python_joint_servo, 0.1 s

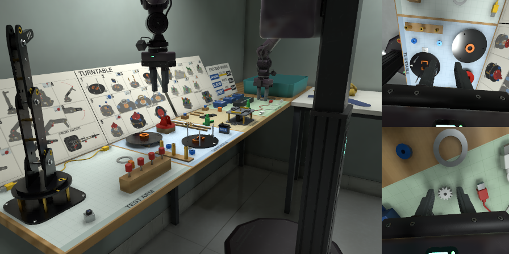R joints 64 73 -113 64 -42 12 15, 352 -596 14, 1 0 -100, -95 30 -1, 42. L joints 110 73 -124 118 -75 -2 43, 383 331 215, -1 0 -100, 100 0 -1, 34. Torso joints 832. Base. Camera -246 1094 387, 53 -79 -30, -84 -55 -1
right.servo_j([1.112, 1.280, -1.977, 1.116, -0.727, 0.213, 0.269])
right.gripper.move(0.042)
left.servo_j([1.925, 1.281, -2.168, 2.064, -1.300, -0.031, 0.746])
left.gripper.move(0.034)
torso.move(0.832)
base.move(0.000, 0.000, 0.000)

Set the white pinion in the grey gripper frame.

right.servo_j([1.114, 1.283, -1.976, 1.118, -0.731, 0.213, 0.266])
right.gripper.move(0.002)
